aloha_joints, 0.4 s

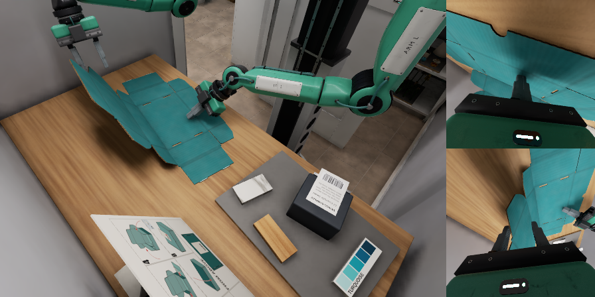R joints 15 22 3 93 44 -108 -69, 544 -348 190, 0 37 -93, -96 26 10, 48. L joints -1 3 -64 87 -27 -47 68, 354 -154 18, 57 -39 -72, 24 92 -30, 0. Torso joints 871. Base. Camera 736 354 642, -46 -42 -78, -72 69 6
[-0.017, 0.055, -1.112, 1.514, -0.474, -0.823, 1.183, 0.00, 0.268, 0.389, 0.061, 1.619, 0.774, -1.893, -1.205, 0.43, 0.871, 0.000, 0.000, 0.000]

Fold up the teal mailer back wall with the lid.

[-0.007, 0.048, -1.110, 1.475, -0.457, -0.817, 1.181, 0.00, -0.136, 0.591, 0.062, 2.061, 0.930, -1.606, -1.146, 0.41, 0.869, 0.000, 0.000, 0.000]
